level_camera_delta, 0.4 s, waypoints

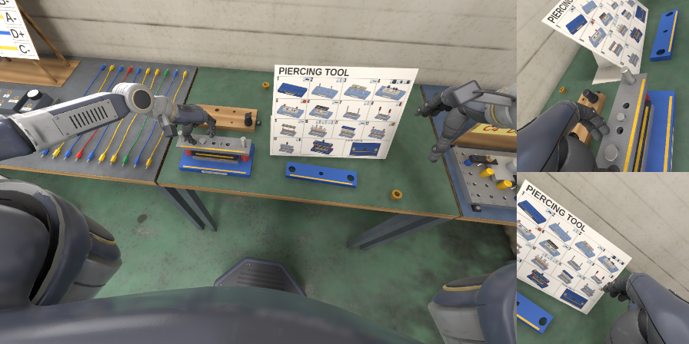R 353 368 288, 0 100 0, 14 0 99, 96, tips 15 -12 123, 21 106 124, 4 106 125, -13 107 122, -28 104 102. L -180 571 429, 1 100 -4, -80 -2 -60, 42, tips 15 -19 124, 24 -75 125, 7 -75 125, -10 -40 63, -21 -39 58. Base. Head 8 62. Camera 693, 0 88 47, 100 0 0

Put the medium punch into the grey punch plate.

R500500500500500500500t500500500 L481463552501492500502t500501500i500499500m500499500r500500503l500500501
